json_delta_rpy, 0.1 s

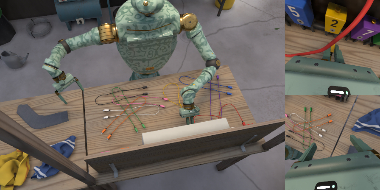R 341 -491 263, 42 30 -86, 58 -82 0, 110. L 589 166 85, 71 0 -71, 2 -100 2, 13. Base. Camera 1003 -201 1320, -49 8 -87, 19 98 -1

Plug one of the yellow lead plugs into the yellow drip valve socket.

{"left": {"position": {"x": 1.9, "y": -0.2, "z": -1.5}, "rotation": {"roll": -0.1, "pitch": -0.1, "yaw": -0.1}, "grip": 0.00}}
